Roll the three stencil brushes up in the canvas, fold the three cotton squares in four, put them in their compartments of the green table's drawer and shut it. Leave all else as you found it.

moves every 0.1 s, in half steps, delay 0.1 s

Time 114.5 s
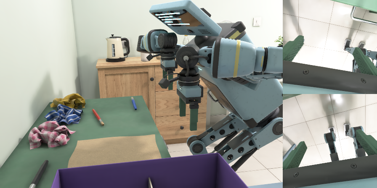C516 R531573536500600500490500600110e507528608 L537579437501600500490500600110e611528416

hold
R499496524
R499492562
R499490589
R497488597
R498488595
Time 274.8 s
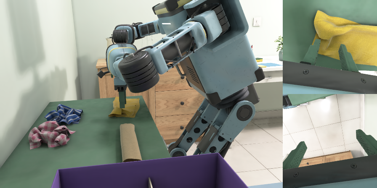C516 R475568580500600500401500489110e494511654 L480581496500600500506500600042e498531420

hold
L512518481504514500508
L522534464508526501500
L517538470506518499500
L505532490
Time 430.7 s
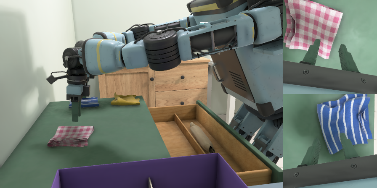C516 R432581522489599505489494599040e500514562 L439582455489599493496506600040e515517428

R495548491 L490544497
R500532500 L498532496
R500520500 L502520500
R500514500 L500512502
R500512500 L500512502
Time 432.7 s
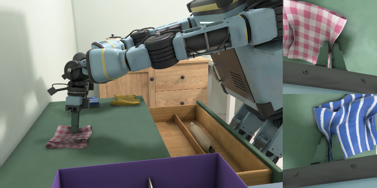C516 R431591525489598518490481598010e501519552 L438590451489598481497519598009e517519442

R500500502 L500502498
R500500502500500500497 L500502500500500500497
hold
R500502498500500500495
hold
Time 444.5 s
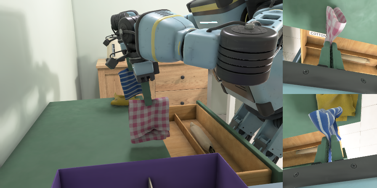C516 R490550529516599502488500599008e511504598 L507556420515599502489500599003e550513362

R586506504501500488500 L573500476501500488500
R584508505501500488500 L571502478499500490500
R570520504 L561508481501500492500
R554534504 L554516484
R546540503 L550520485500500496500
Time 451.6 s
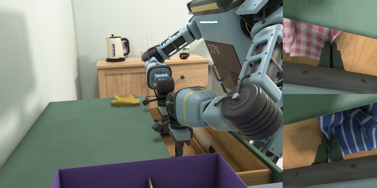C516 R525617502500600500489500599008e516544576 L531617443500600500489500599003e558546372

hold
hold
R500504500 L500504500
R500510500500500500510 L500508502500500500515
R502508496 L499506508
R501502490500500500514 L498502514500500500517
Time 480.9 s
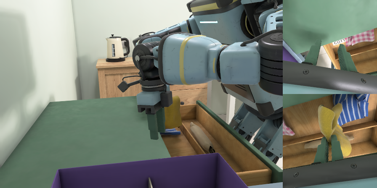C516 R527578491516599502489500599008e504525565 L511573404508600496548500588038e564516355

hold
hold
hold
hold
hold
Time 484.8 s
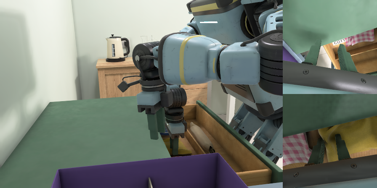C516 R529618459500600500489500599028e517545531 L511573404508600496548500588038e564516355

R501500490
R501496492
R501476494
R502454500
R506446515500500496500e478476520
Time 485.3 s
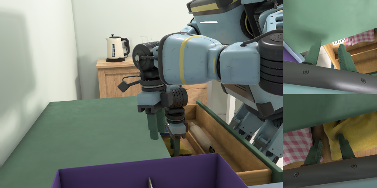C516 R530616456500600500489500599036e517544529 L511573404508600496548500588038e564516355

R511446531501500492500e474478531
R514450538501500490500e478482538
R514450540501500490500
R509450541501500492500
R505448545501500494500
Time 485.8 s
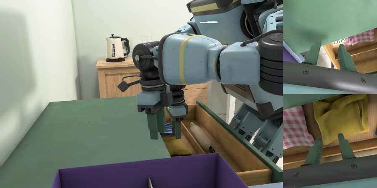C516 R532602464506600501489500599036e511539537 L511573404508600496548500588038e564516355

R503448547500500496500
R501454542502500496500
R501472526502500496500
R501490508
hold
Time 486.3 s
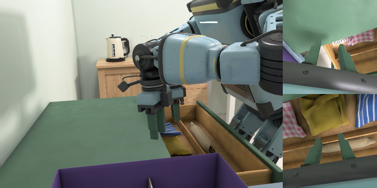C516 R533589475510600501489500599036e507535548 L511573404508600496548500588038e564516355

hold
hold
R493504527499500506496
R486508557499500512492e494490554
R482508568498500516500e493486566
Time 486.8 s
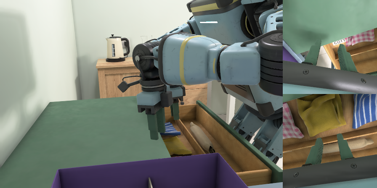C516 R532590479507600501489500599028e507534550 L511573404508600496548500588038e564516355

R480508568498500516496
R481508566498500516500
R480510568498500516493
R479516578498500520500
R478524588499500524493
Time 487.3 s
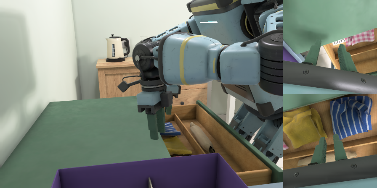C516 R526593500490599498489500599017e508532573 L511573404508600496548500588038e564516354

R476528590499500528500e525492585
R477526584497500526500e529490582
R486514553498500516500
hold
hold
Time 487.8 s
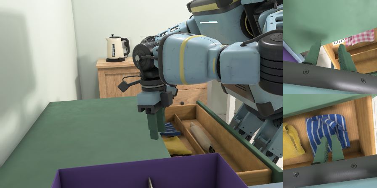C516 R522598516473596497489500599010e513530589 L511573404508600496548500588038e564516355

hold
hold
hold
R499516488499500510523
R501530476498500520540
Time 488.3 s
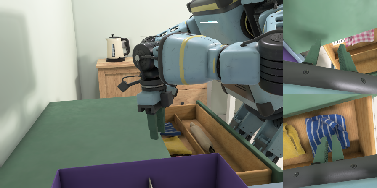C516 R522598516472596497489500599011e513530589 L511573404508600496548500588038e564516355

R503536472497500524538
R503534474497498524500
R496542485498498520500e507530473
R486546498498500516500
R475542509499500512500
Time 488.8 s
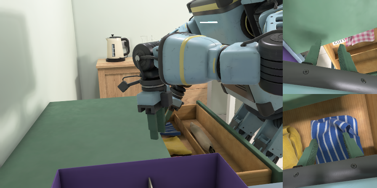C516 R521608510454588495489500599056e515540580 L511573404508600496548500588038e564516355

R468534515499500510500
R466526516499500508500
R466520514
R466514512500500504500e497488512
R469506511e495486508
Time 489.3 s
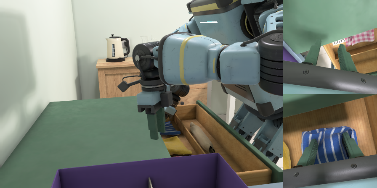C516 R513616514447585494489500599056e517542583 L511573404508600496548500588038e564516355

R481490506e495486508
R500474502500500496500e493484507
R516464500501500490500e491480509
R524460501502500484500e491476509
R528458501502500482500e491476509
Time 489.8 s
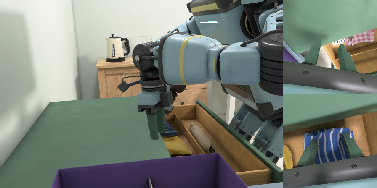C516 R512611515451587494489500599056e515538585 L511573404508600496548500588038e564516355

R530456501502500480500e489476507
R540446502503500474500e489470509
R544440505504502468500e489464509
R530462503502500478500
R512488501
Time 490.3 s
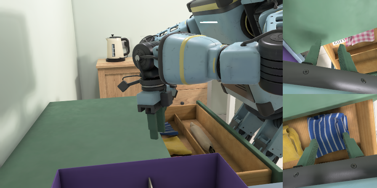C516 R522597516472596497488500599056e512529588 L511573404508600496548500588038e564516355

hold
hold
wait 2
R496472514503490492500
R493442529504478484500
R492430535502474480500
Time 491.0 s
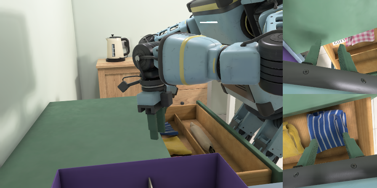C516 R522595517474597497485499599056e512526590 L511573404508600496548500588038e564516355

R492434537504472480500e510426551
R488450539506472485500
R485466543505472491500
R485474545503470490500
R483476544505470491500
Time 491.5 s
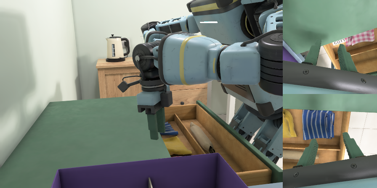C516 R519580527489599496460499592056e516510604 L511573404508600496548500588038e564516355

R483476544505470492500
R483474544505470492500
R483474544505470492500
R483476544505470492500
R479482548505468494500e529476527
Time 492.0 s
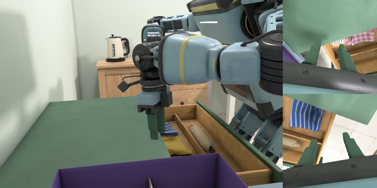C516 R514573539498600498436500576056e525502615 L511573404508600496548500588038e564516355

R476488552502464498500
R476490552500464500500
R476492552500462500500
R474490551500462500500
R477492548500466500500
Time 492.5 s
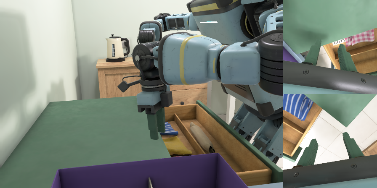C516 R508569553500600500414500551056e535499623 L511573404508600496548500588038e564516355

R487496529500478500500
R495498509
hold
hold
B499500500
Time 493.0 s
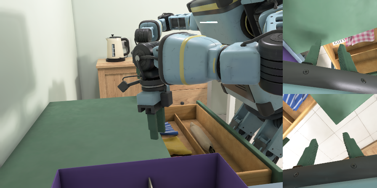C516 R505568559500600500407500536056e540498626 L511573404508600496548500588038e564516355

B490500500
R502500500 B476500500
B461500500
B451500501
B448500501
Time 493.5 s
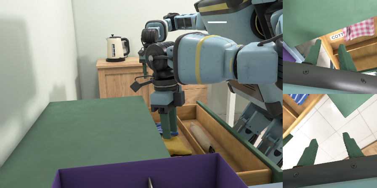C516 R520568561500600500407500536056e554499628 L526573406508600496548500588038e579516356

B453500500
B465500500
B482500500
hold
hold
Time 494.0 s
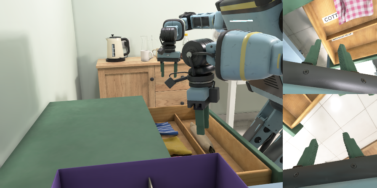C516 R536568563499600500407500536056e570499630 L542573407507600496548500588038e595516358

hold
hold
hold
hold
hold
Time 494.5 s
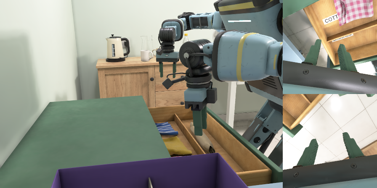C516 R535568563500600500407500536056e569499630 L541573407508600496548500588038e594516358

L516506536502512502500
L536510573504526504500
L544512588504532504500
L542512587504532504500
L542514587504530502500
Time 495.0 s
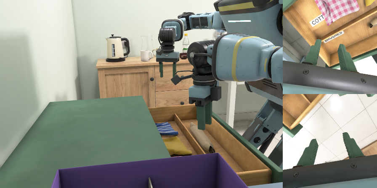C516 R535568563500600500407500536056e569499630 L548575422504600497563500577038e592519360

L542514587504530502497
L542512587504532504500e458528537
L543512585504532504500e455528541
L544518573504530502500e461530542
L549524562502532500500
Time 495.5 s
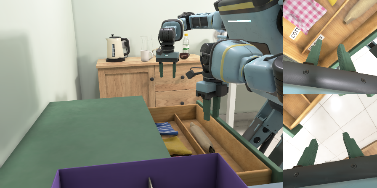C516 R535568563500600500407500536056e569498630 L560579445500600500583500556035e581527369

L550524558500532500500
L552524558500532500500
L552524558500532498500
L550524558500532500500
L550524558500532500500
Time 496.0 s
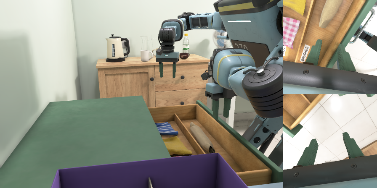C516 R535568563500600500407500536056e569499630 L574585461500600500596500528035e572537382

L552524556500530500497
L553526544500518500500
L553528532
L554528524500500502500
L550530522e500522538
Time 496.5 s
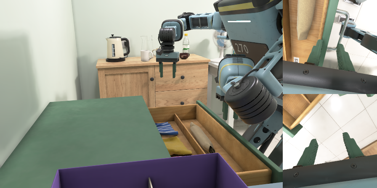C516 R535568563500600500407500536056e569499630 L589593474499600500599501512032e570550400

L535536512500500504500e491502523
L520542502500500504500e499500508
L508528497e504504498
hold
hold
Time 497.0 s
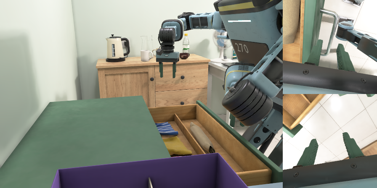C516 R535568563500600500407500536056e569498630 L595601475497600499599503512032e569551403

hold
hold
hold
L498500500
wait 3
L500530500
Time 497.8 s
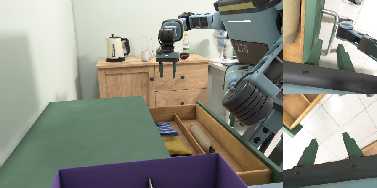C516 R535568563500600500407500536056e569499630 L594600475497600500599503512032e569551403

L500558498500500500497
L502568496
L502562498
L502540498
hold
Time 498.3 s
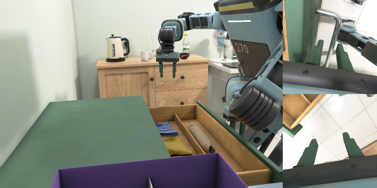C516 R535568563500600500407500536056e569499630 L595615475497600499599503512029e573554401

hold
L500498500500500500489
hold
hold
hold
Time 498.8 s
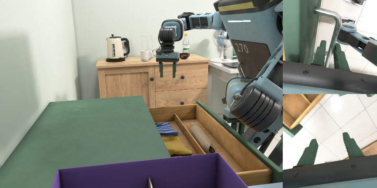C516 R535568563500600500407500536056e569499630 L595615474497600499599503512018e574555401

L500500502500500500482
hold
hold
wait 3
L490500499500502502500
L484500500500502504500
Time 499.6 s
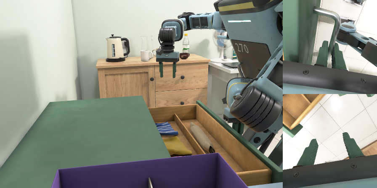C516 R535568563500600500407500536056e569499630 L595615475497600499599503512010e574555401

L472500499499502508500
L462500498499502510500
L454500495501502510500
L448500496501502512500e485478492
L442500493498502514500e482478496
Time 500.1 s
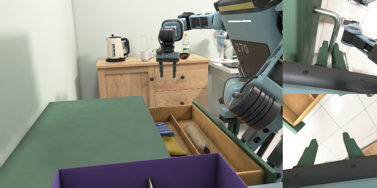C516 R535568563500600500407500536056e569498630 L588615474491600499599509512010e572552400

L436500493498502516500e483480494
L432500492498502518500
L426498492498502520500
L424498493500502522500
L424498493500502522500
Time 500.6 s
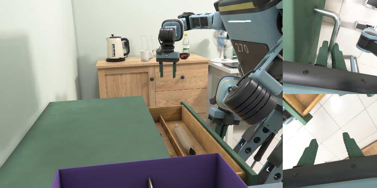C516 R535568563500600500407500536056e569499630 L574615472479598497597521512010e569549399

L424498493498502522500
L424498491497502524500e486480500
L424498491497502524500
L424496491497502524500
L424496493498502522500
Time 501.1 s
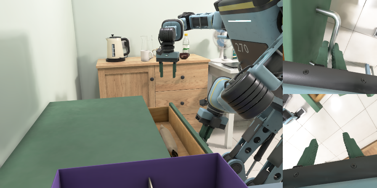C516 R535568563500600500407500536056e569498630 L556615470461592495591539511010e567545398

L426496494498502522500
L428496494498502522500
L432494494498502522500e488486503
L434494493498502520500
L436494493498502518500
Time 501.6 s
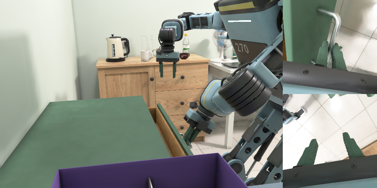C516 R535568563500600500407500536056e569499630 L538615468445583493583555510010e564542399

L440494493498502516500
L442494495498502514500
L448494496499502510500
L454494497499502508500
L458494497e489488505
